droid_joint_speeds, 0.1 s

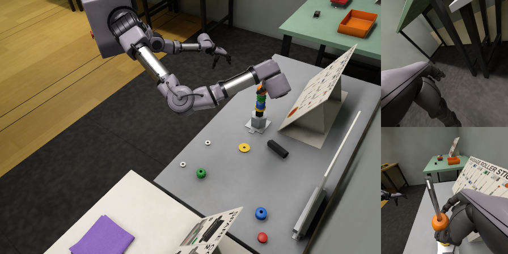R joints 21 61 82 101 -82 -1, 489 -485 934, -20 61 -77, 97 21 -9, 23, tips 14 17 124, 22 67 126, 5 44 63, -12 43 56, -28 40 51. L joints 24 -10 52 -15 -40 10, 612 172 610, 0 0 -100, -100 0 0, 96, tips 15 12 123, 26 -105 124, 5 -106 125, -16 -106 122, -40 -102 103. Torso joints 371. Base. Camera -69 -1239 1705, 19 66 -73, 93 -37 -8

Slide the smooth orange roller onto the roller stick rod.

[0.00, -0.01, -0.02, -0.01, 0.00, -0.01, 0.91, -0.011, -0.032, 0.002, 0.000, 0.030, 0.007, 0.000, 0.000, 0.000, 0.000, 0.000, 0.000, 0.000, 0.000, 0.000, 0.00, 0.00, 0.00, 0.00, 0.00, 0.00, 0.00, 0.000, 0.000, 0.000, 0.000, 0.000, 0.000, 0.000, 0.000, 0.000, 0.000, 0.000, 0.000, 0.000, 0.000, 0.000, 0.000, 0.000, 0.000, 0.00]
